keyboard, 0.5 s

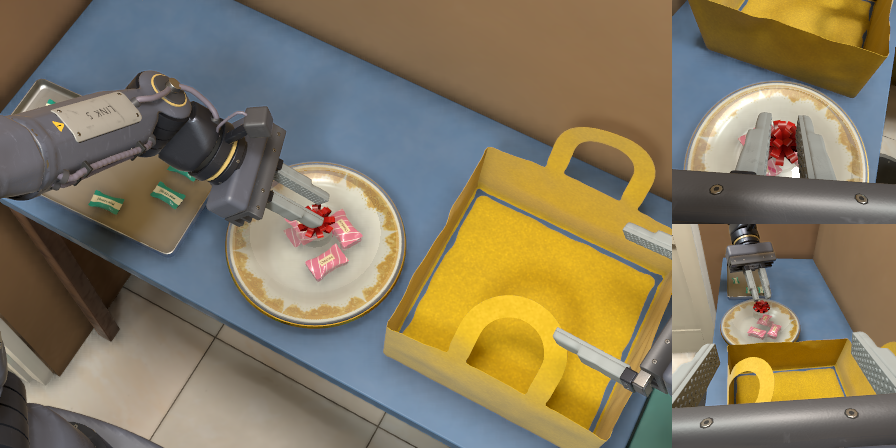R 244 835 323, -71 37 60, 58 -17 79, 110. L -28 998 485, 75 65 -16, -21 0 -98, 20. Camera 1124, 0 91 42, 100 0 0

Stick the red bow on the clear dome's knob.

L> a1 f9
